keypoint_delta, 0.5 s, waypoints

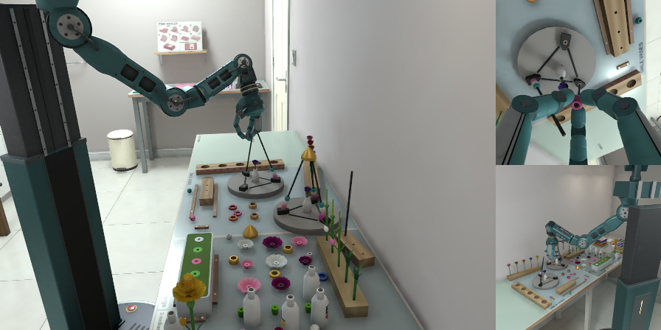R -16 393 1301, -15 97 22, -63 -26 73, 11, tips 0 -15 153, 10 6 153, -14 8 153. Base. Camera 620, -1 36 93, 100 3 0

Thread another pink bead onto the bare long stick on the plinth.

R528461533487494526509496514t500506497i493496496m510494495 B500500500
